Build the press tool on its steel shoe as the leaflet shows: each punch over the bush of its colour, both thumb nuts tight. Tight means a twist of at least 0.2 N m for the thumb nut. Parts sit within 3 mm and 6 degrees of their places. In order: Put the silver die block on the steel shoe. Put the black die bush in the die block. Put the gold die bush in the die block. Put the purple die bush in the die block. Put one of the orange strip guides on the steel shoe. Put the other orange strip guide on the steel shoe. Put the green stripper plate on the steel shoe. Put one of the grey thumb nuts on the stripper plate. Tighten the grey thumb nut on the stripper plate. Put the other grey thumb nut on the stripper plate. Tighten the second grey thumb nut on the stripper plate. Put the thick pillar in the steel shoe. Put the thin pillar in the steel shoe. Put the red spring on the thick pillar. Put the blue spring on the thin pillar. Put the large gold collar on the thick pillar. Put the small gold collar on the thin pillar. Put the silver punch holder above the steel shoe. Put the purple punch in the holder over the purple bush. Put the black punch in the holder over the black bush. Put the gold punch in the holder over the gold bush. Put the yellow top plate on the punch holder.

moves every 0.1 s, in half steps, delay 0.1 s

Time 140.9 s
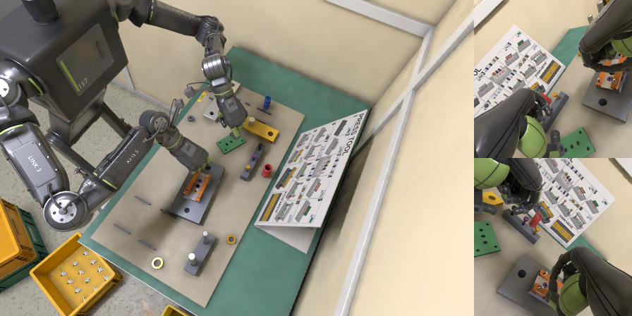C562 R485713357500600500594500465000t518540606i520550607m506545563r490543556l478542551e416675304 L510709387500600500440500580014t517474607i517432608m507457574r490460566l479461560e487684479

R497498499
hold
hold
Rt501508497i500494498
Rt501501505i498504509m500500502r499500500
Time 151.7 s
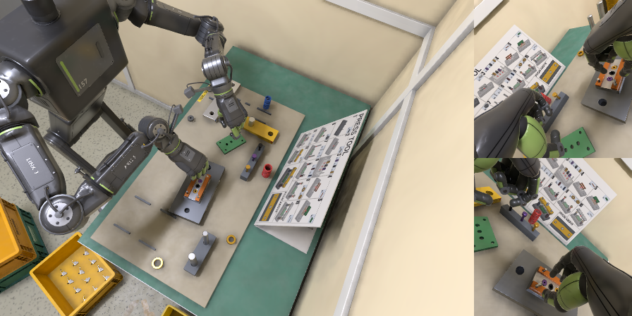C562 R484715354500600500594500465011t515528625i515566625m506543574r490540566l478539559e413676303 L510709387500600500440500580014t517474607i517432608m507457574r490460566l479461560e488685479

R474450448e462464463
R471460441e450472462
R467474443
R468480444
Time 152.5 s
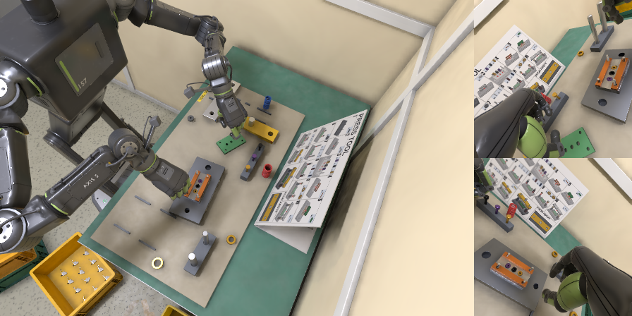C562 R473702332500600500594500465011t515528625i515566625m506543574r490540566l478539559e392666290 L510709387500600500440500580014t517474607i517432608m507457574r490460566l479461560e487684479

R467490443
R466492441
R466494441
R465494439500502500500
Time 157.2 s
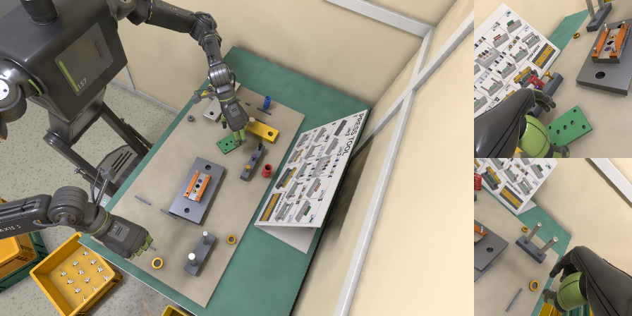C562 R453699294500600500593500464011t515528625i515566625m506543574r490540566l478539559e355655286 L513728397500600500441500581069t515495624i523411625m506411625r490460566l479461560e481689490

L503524501
L500512500
hold
hold
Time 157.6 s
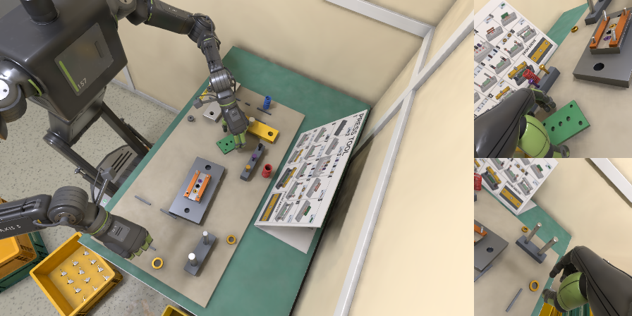C562 R453699294500600500593500464011t515528625i515566625m506543574r490540566l478539559e355655286 L513734397500600500441500581069t515495624i523411625m506411625r490460566l479461560e479691490

hold
L500500500
L500502500
L499504498
L499506498
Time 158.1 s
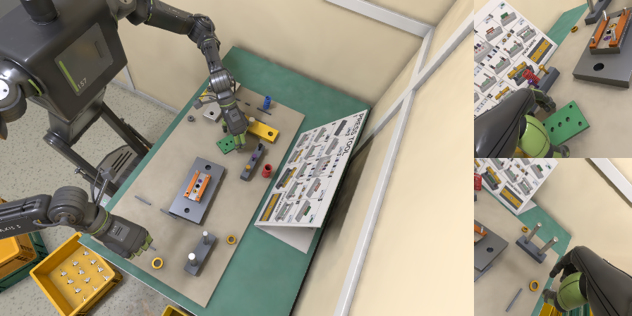C562 R453699294500600500593500464011t515528625i515566625m506543574r490540566l478539559e355655286 L513734397500600500441500581069t515495624i523411625m506411625r490460566l479461560e479692490

L499508498
L500508500
L500508500
L498508501
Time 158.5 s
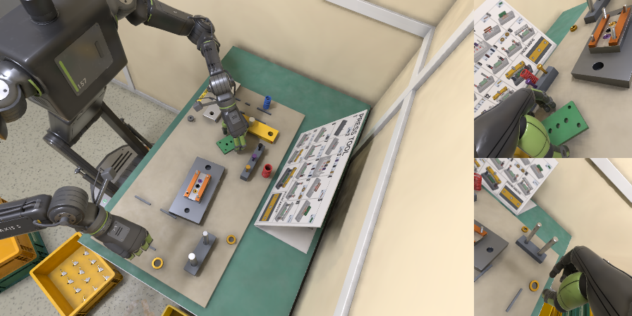C562 R453699294500600500593500464011t515528625i515566625m506543574r490540566l478539559e355655286 L513736396500600500441500581069t515495624i523411625m506411625r490460566l479461560e479693489

L499506503
L499504503
hold
L499500503
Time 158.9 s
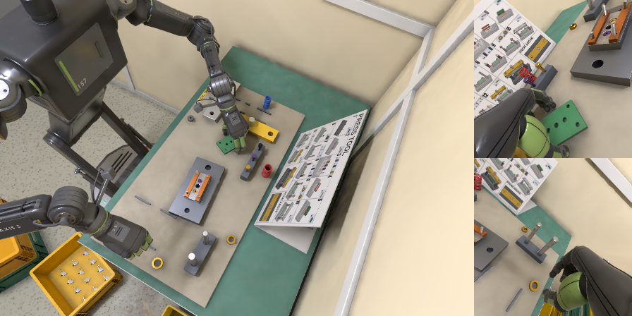C562 R453699294500600500593500464011t515528625i515566625m506543574r490540566l478539559e355655286 L514738396500600500441500581069t515495624i523411625m506411625r490460566l479461560e478693489

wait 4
L499502503500498500500
hold
Lm500499501
hold
hold
Lt500494500i500506500m500505500
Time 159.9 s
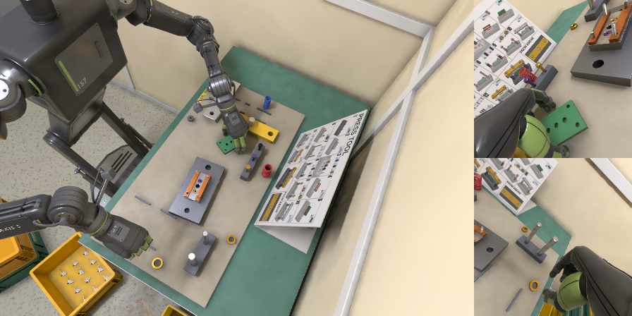C562 R453699294500600500593500464011t515528625i515566625m506543574r490540566l478539559e355655286 L514738396500600499441501580069t515495624i523411625m507411625r490460566l479461560e478693489

hold
Lt500494500i500506500
Lt500495500i500506500m500505500
Lt500500501i500506500
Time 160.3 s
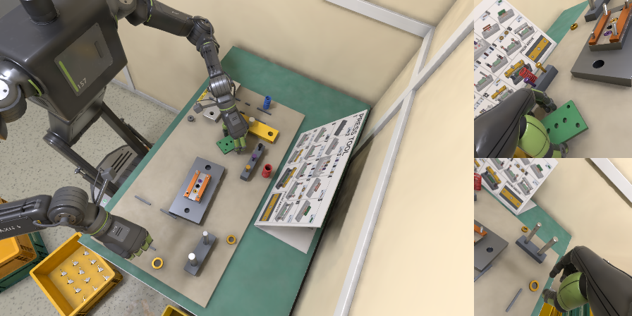C562 R453699294500600500593500464011t515528625i515566625m506543574r490540566l478539559e355655286 L514738395500600499441501581060t515491624i523418625m507412625r490460566l479461560e478693489

Li500505500m499500500
Lt500494500i500502500m500502500l500500499
Lt501483498i500508500m500505500r500500498l500500498
Lt501472495i499513498m500511498r500500497l501500497
Lt502470494i499515498m500513498r500500497
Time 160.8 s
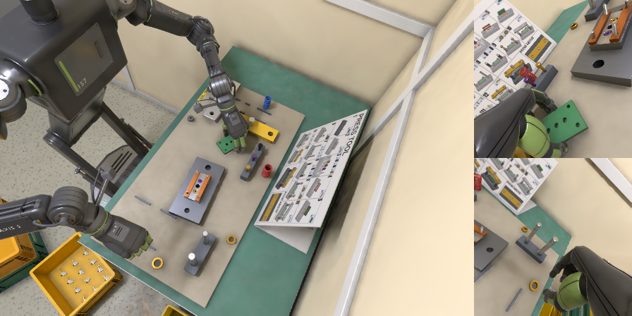C562 R453699294500600500593500464011t515528625i515566625m506543574r490540566l478539559e355655286 L514738396500600500441500580056t515489625i524420625m506414625r490460566l479461559e478693489

Lt502470494i498519497m499511498r500500497l501500497
Lm499511498r500500497
Lt502470493r500500497l500500498
Lr500500497l500500498
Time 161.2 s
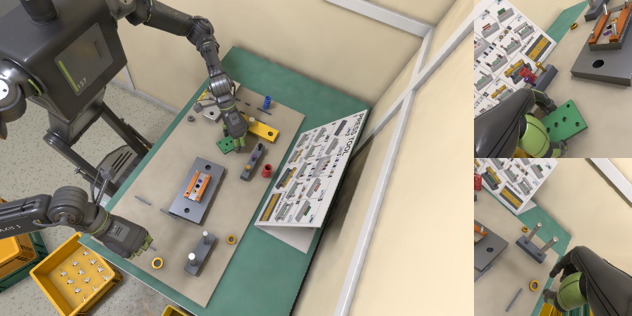C562 R453699294500600500593500464011t515528625i515566625m506543574r490540566l478539559e355655286 L513738396500600500441500580052t515487625i523420625m506419625r490460562l480461556e478693489

L499500503
L499496503m500510498r500499497l500499498
L499494503
L501490502
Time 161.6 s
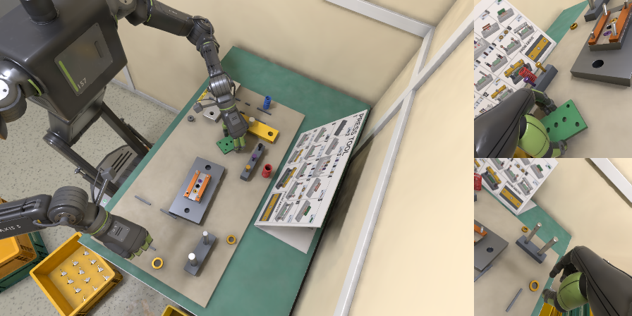C562 R453699294500600500593500464011t515528625i515566625m506543574r490540566l478539559e355655286 L513738396500600500441500580052t515487624i523420625m506419625r490460559l479461553e478693489

L501486502i499519497r500499499l500499499
L498484501
L498484501
Lm500511498r499499499l500499499
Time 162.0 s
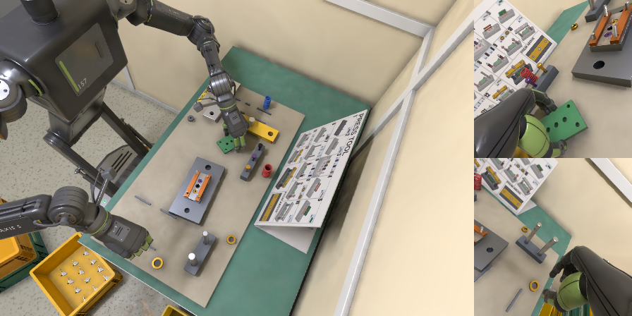C562 R453699294500600500593500464011t515528625i515566625m506543574r490540566l478539559e355655286 L514736396500600500441500580052t515487624i524420625m506419625r490459557l478459552e479693489

L501488502
hold
L498492501
hold
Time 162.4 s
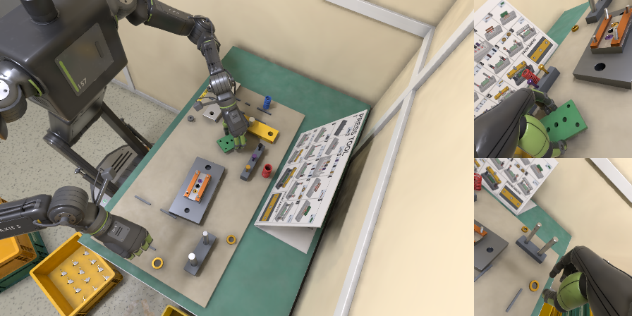C562 R453699294500600500593500464011t515528625i515566625m506543574r490540566l478539559e355655286 L514735396500600500441500580052t515486624i524420625m507419625r490458556l478458551e479692489

hold
hold
L498482501
L499470498
L496458493
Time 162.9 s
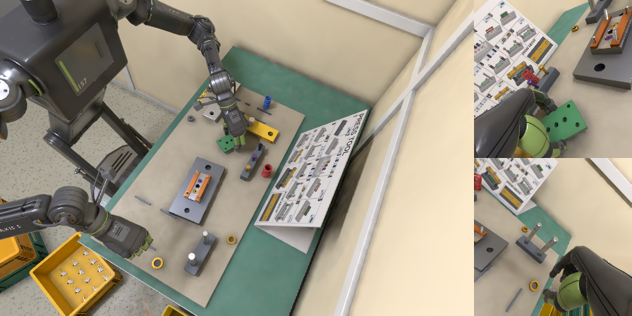C562 R453699294500600500593500464011t515528625i515566625m506543574r490540566l478539559e355655286 L513734396500600500441500580052t515486624i524420625m507419625r490458556l478458551e479692489

L494450487
L491452487500498500500t504470494r500499500
L488460484500496500500
L482466478500490500500
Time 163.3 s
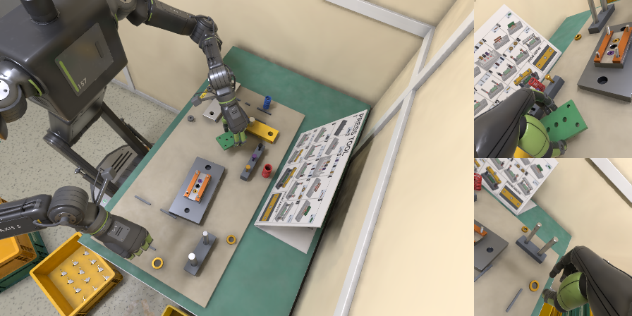C562 R453699294500600500593500464011t515528625i515566625m506543574r490540566l478539559e355655286 L513725393500600500440500580052t515486624i524420625m507419625r490458556l478458551e482690486

L481470471500486500500
L473472464500484500500
L472474460500484500500e512504447
L470476457500484500500e512502443
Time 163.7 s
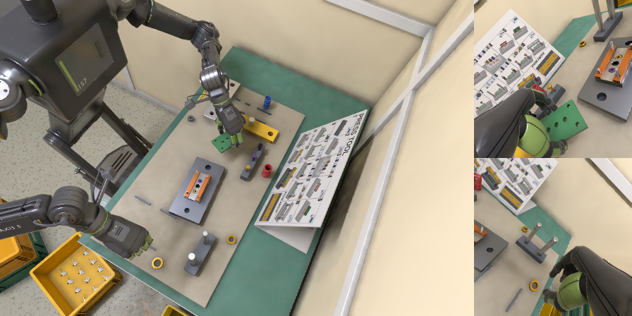C562 R453699294500600500593500464011t515528625i515566625m506543574r490540566l478539559e355655286 L508719387500600500433500574052t515487625i524420625m507419625r490457556l478458551e484691478

Re502494499 L470478457500484500500
L471484459500484500500
L473490460500482500500
L473494460500482500500
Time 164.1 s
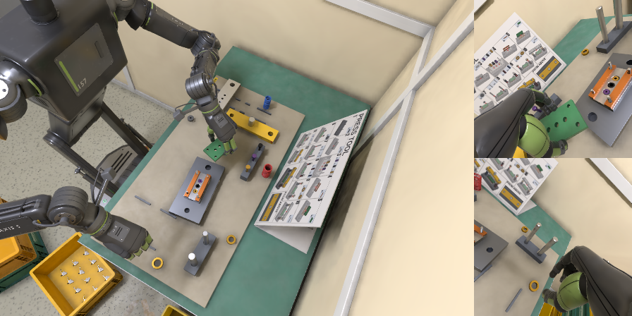C562 R453699294500600500593500464011t515528625i515566625m506543574r490540566l478539559e355654286 L502715377500600500424500565052t516487625i524420625m507419625r490457556l478458551e485691466

L473496460499482498500
L472498460499484498500
L474498461499484498500
L473496460498482501500
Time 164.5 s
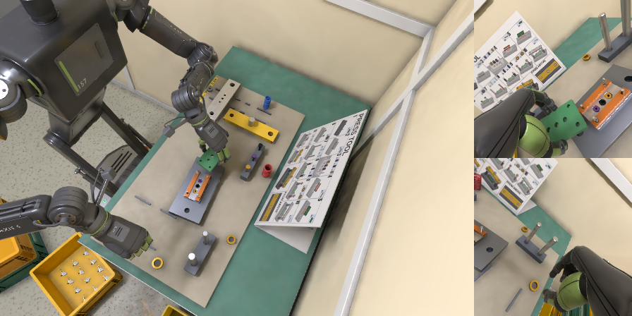C562 R453699294500600500593500464011t515528625i515566625m506543574r490540566l478539559e355655286 L496716367500600500416500554052t516487625i524420625m507419625r490457556l478458551e483694453

L473496460498482501500
L475498459499482498500
L475498459499482498500
L475498459499484498500
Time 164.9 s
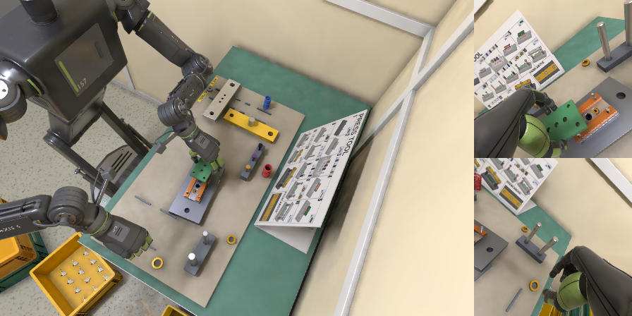C562 R453699294500600500593500464011t515528625i515566625m506543574r490540566l478539559e355655286 L491716357500600499409501542052t516487625i524420625m507419625r490457556l478458551e479694440

L478498460500486500500e482492446
L482500469498492501500e487492460
L486500480e490496476
L491498491e496496487
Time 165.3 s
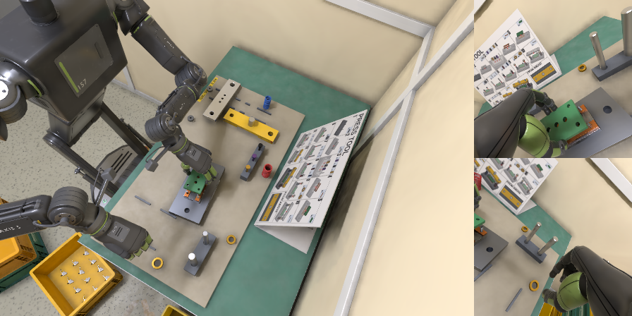C562 R453700294500600500593500464011t515528625i515566625m506543574r490540566l478539559e355655286 L486717348500600499405501533052t516487625i524420625m507419625r490457556l478458551e475694429

hold
hold
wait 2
L501498502
L501498502500502500500
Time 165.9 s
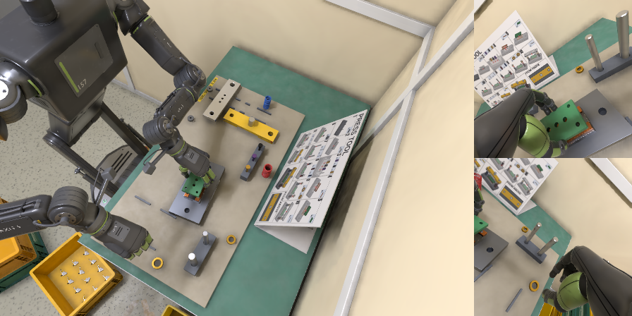C562 R453699294500600500593500464011t515528625i515566625m506543574r490540566l478539559e355655286 L485717347500600498406501533052t516487625i524420625m507419625r490457556l478458551e475693428

L502498504
hold
L499498503
hold
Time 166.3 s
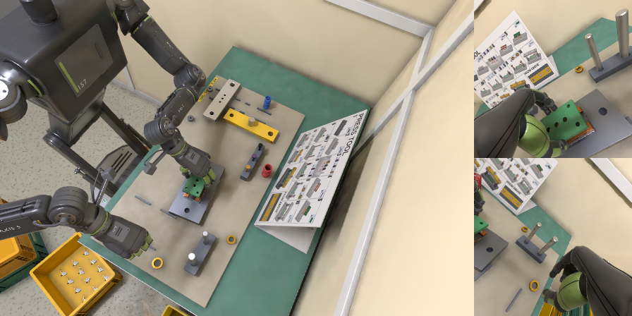C562 R453699294500600500593500464011t515528625i515566625m506543574r490540566l478539559e355655286 L486718347500600499406501534052t516487625i524420625m507419625r490457556l478458551e475693428

L499496503
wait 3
L498496501500502500500
hold
hold
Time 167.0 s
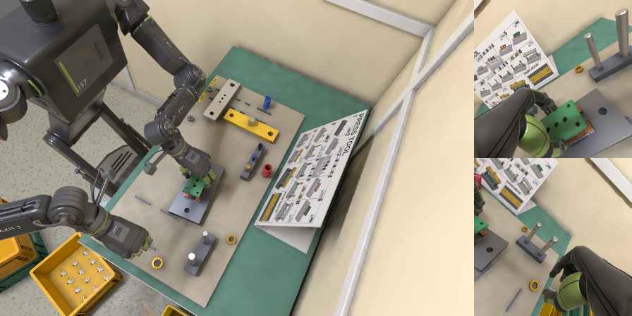C562 R453699294500600500593500464011t515528625i515566625m506543574r490540566l478539559e355655286 L486718347500600499406501534052t516487625i524420625m507419625r490457556l478458551e475694429

Lt503470493i497520496
hold
hold
L498496501
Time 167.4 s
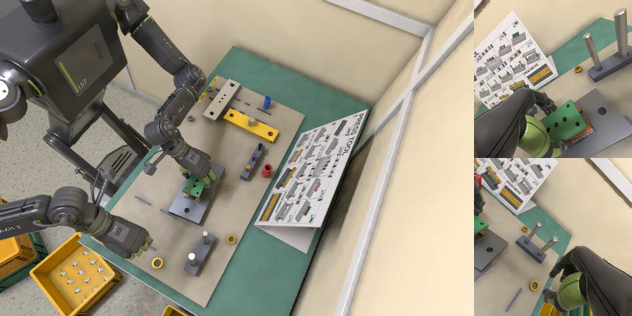C562 R453699294500600500593500464011t515528625i515566625m506543574r490540566l478539559e355655286 L486718346500600499406501534052t516487625i523420625m506419625r490457556l478458551e475693428

hold
L499498503
L499498503
L499498503
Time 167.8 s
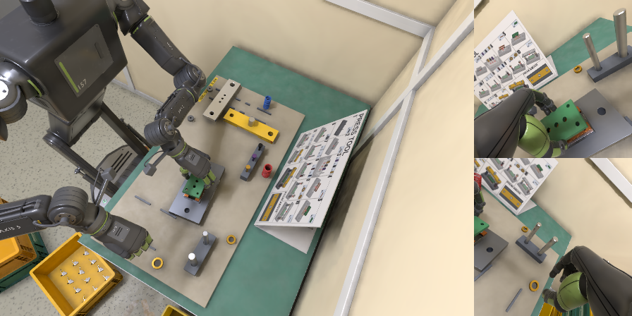C562 R453699294500600500593500464011t515528625i515566625m506543574r490540566l478539559e355655286 L486719346500600499406501534052t516487625i523420625m506419625r490457556l478458551e475694428

L499498503
L499500503
L500500504
hold
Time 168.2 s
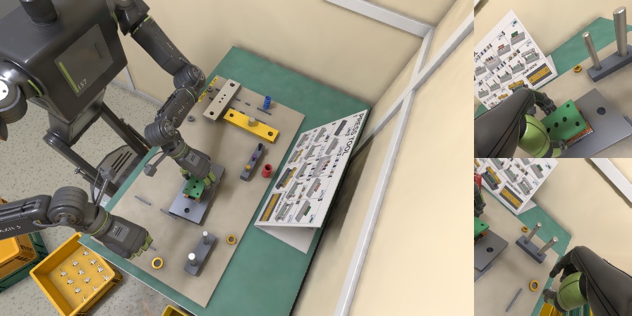C562 R453699294500600500593500464011t515528625i515566625m506543574r490540566l478539559e355655286 L486720346500600499406501534052t516487625i523420625m506419625r490457556l478458551e474694428

L499498503t501470493m500510498
L499498503
L499498503
hold
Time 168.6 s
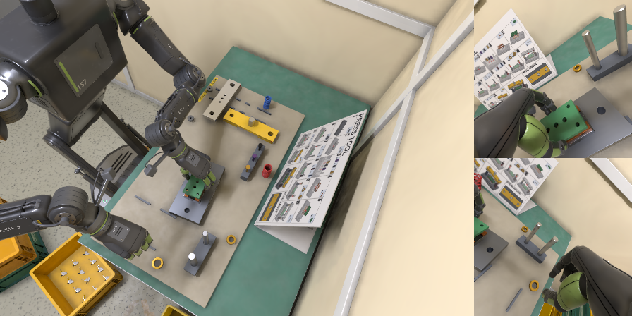C562 R453699294500600500593500464011t515528625i515566625m506543574r490540566l478539559e355655286 L486720346500600499406501534052t515487624i523420625m506419625r490457556l478458551e474694429

hold
hold
L497496504
L496496502
L496498502
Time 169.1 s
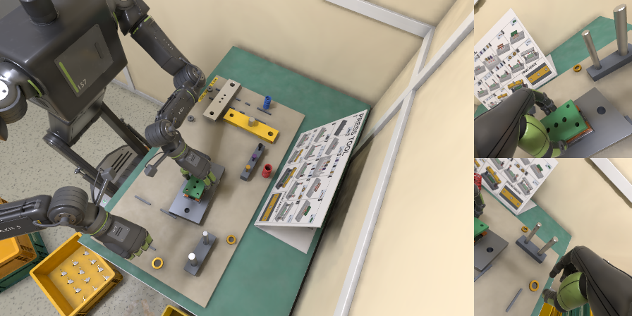C562 R453699294500600500593500464011t515528625i515566625m506543574r490540566l478539559e355655286 L486720346500600499406501534052t515487624i523420625m506419625r490457556l478458551e474694429

L498498501
L499498503
L499498503
L499498503
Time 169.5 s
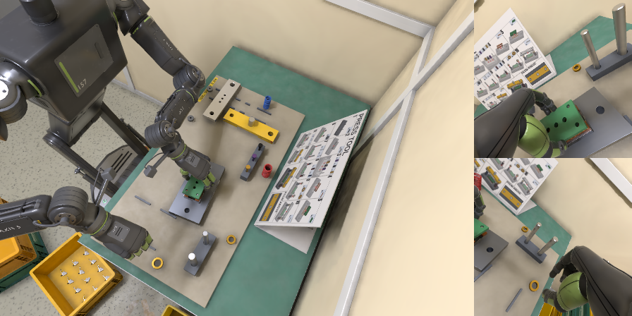C562 R453699294500600500593500464011t515528625i515566625m506543574r490540566l478539559e355655286 L486721346500600499406501534052t515487624i523420625m506419625r490457556l478458551e474695429

L501498502
L499500503
hold
L499498503
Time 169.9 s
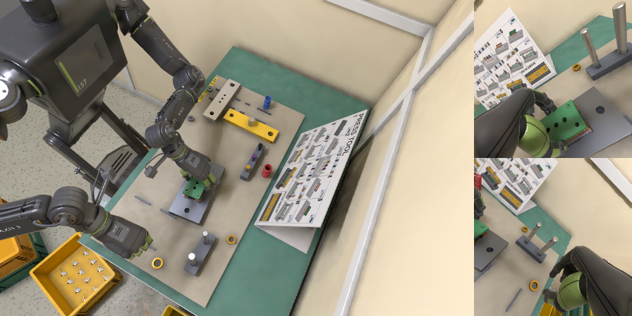C562 R453699294500600500593500464011t515528625i515566625m506543574r490540566l478539559e355655286 L486722346500600499406501534052t515487624i523420625m506419625r490457556l478458551e474695429

hold
L499496503
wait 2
L499496503
hold
L499498503
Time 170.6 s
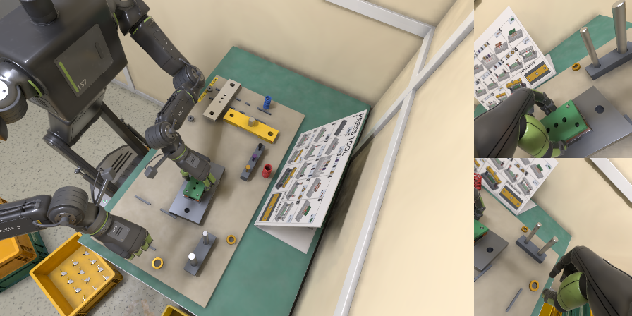C562 R453699294500600500593500464011t515528625i515566625m506543574r490540566l478539559e355655286 L486722346500600499406501534052t514487624i523420625m506419625r490457556l478458551e474695429

L499500503
L499500503
L497500504
L497500504
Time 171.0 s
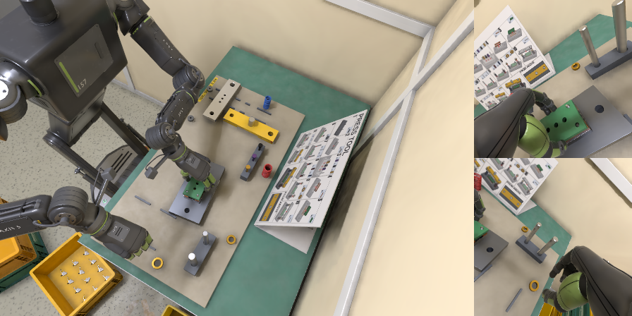C562 R453699294500600500593500464011t515528625i515566625m506543574r490540566l478539559e355655286 L486723346500600499406501534052t514487624i523420625m506419625r490457556l478458551e473695429

L499500503
L499500503
L499500503
hold
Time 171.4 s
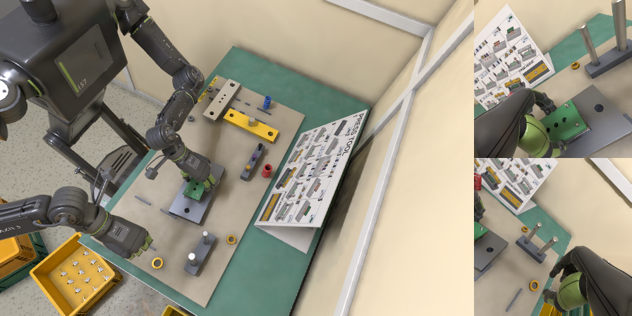C562 R453699294500600500593500464011t515528625i515566625m506543574r490540566l478539559e355655286 L486724346500600499406501534052t514487624i523420625m506419625r490457556l478458551e473696429

L499498503
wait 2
L499500503t503477496i500515498m500508499
Lt501492500i500505500m500503500
Lt500501500i500499500m500499500
Lt500503500i499497500m500497500
Lt500504500i499495500m500495500
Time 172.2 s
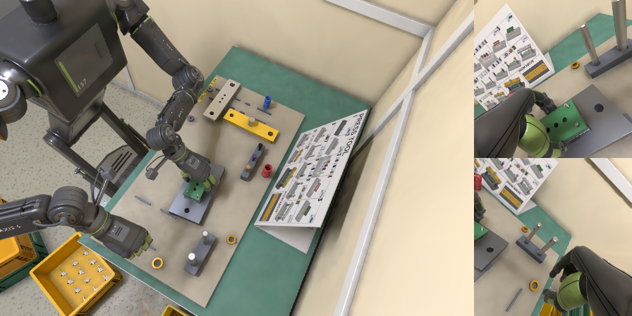C562 R453699294500600500593500464011t515528625i515566625m506543574r490540566l478539559e355655286 L486725346500600499406501534055t515489625i523418625m506418625r490457556l478458551e473696429

Lt500510500i500490500m500490500r500500503l500501504
Lt500507500i501494500m500495500r500501504l500501503
Lt500503500r500502507l501502506
Ll501501503
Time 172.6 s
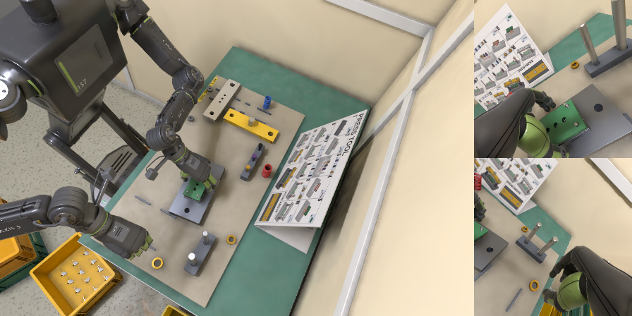C562 R453699294500600500593500464011t515528625i515566625m506543574r490540566l478539559e356655286 L486725346500600499406501534072t514497625i523410626m506410625r490458560l478459554e473696429

Lr500499503l500500503
Lr500500502l500500502
Lr500500502
hold
L499494503r500501501l501500501
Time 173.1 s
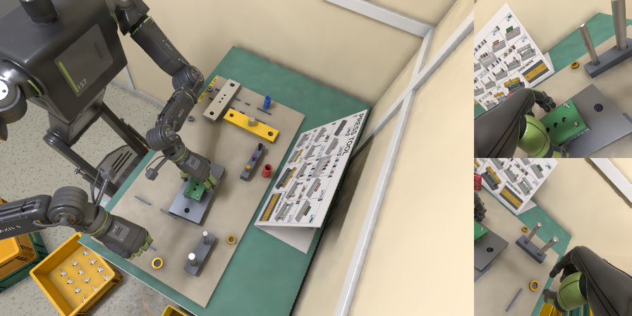C562 R453699294500600500593500464011t515528625i515566625m506543574r490540566l478539559e356655286 L486725346500600499406501534071t514496625i523410626m506411625r490459565l478461558e473696429

L499480503
L499462503
L500450504500502500500
L500446509500504500500
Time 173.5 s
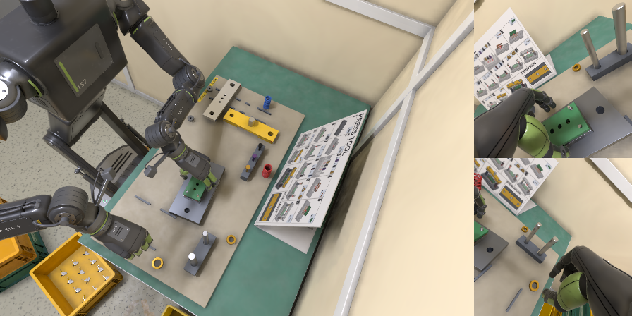C562 R453699294500600500593500464011t515528625i515566625m506543574r490540566l478539559e356655286 L486720346500600499406501535071t514496625i523410626m506411625r490460566l479461559e474695429

L495454527500516500500
L494462547502526499500e539480548
L492474564503530501500e553468567
L489482572503532501500e552466579
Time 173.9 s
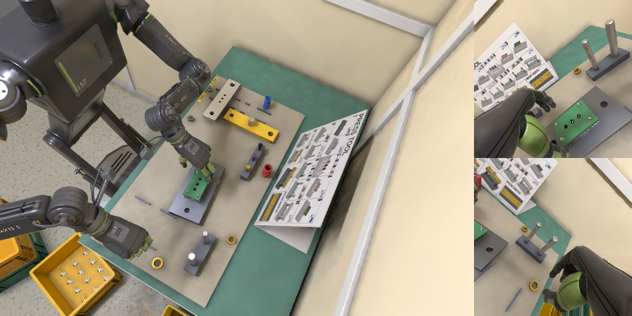C562 R453699294500600500593500464011t515528625i515566625m506543574r490540566l478539559e355655286 L485711353501600499412501547070t514496625i523410626m506411625r490460566l479461559e479691433

L487494573501530502500e535482581
L485500570501526502500e520498577
L485506570501524502500e509504578
L485506570500524500500
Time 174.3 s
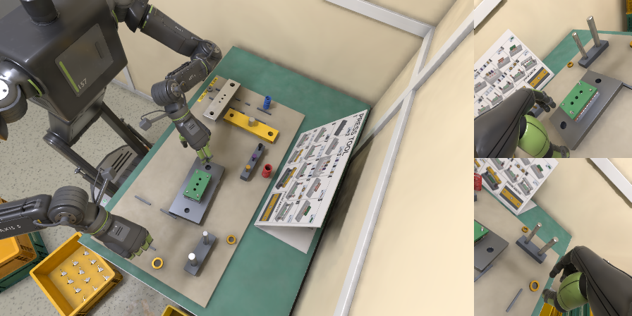C562 R453700294500600500593500464011t515528625i515566625m506543574r490540566l478539559e355655286 L482710368500600500424500565070t514496625i523410626m506411625r490460566l479461559e487687451

L488506571500524500500
L489508572501524502500
L488510575501524502500e487504591
L487512573500524500500
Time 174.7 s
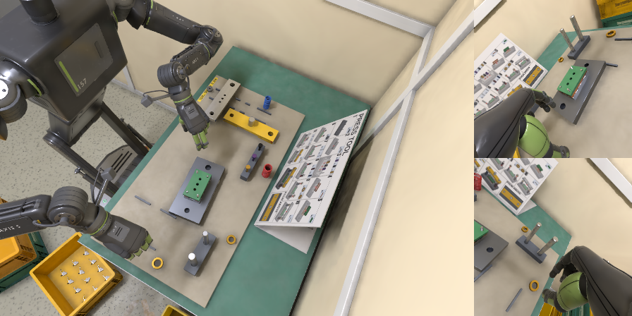C562 R453699294500600500593500464011t515528625i515566625m506543574r490540566l478539559e355655286 L480712383500600500437500578070t514496625i523410626m506411625r490460566l479461559e487688470

L486512571500524500500
L485514570500524500500
L488518566501526502500
L491520563501524502500
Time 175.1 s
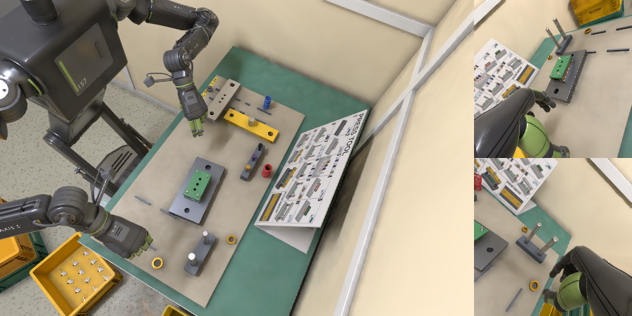C562 R453699294500600500593500464011t515528625i515566625m506543574r490540566l478539559e355655286 L477715399501600500453500588070t514496625i523410626m506411625r490460566l479461559e483686491

L491518558500524500500
L489520555500524500500
L489522550498522501500
L491526545498520501500
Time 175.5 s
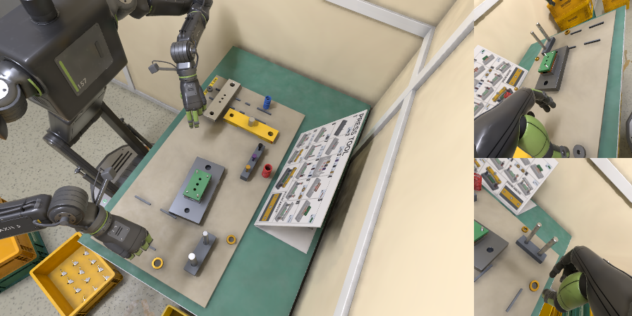C562 R453699294500600500593500464011t515528625i515566625m506543574r490540566l478539559e355655286 L475720411500600500470500595070t514496625i523410626m506411625r490460566l479461559e476678508

L493538539500518500500
L494548534501514502500
L495546527501510502500
L495536518500506500500
